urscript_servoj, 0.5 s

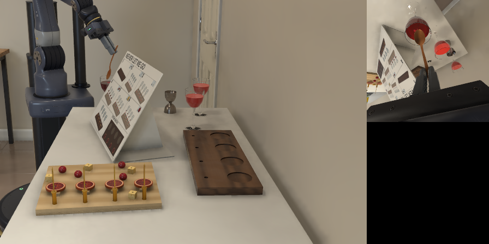R joints -23 -2 106 19 42 -31, 407 204 1071, 43 42 -80, -70 71 0, 7. Torso joints 442. Base. Camera 2107 -201 1348, -88 37 -31, 38 93 3
servoj([-0.4085, -0.0422, 1.8559, 0.3306, 0.7402, -0.5456])
rq_move(239)
set_torso([0.442])
set_base([0.000, 0.000, 0.0000])

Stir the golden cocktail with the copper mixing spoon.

servoj([-0.4061, 0.0061, 1.9325, 0.3866, 0.6244, -0.6187])
rq_move(254)
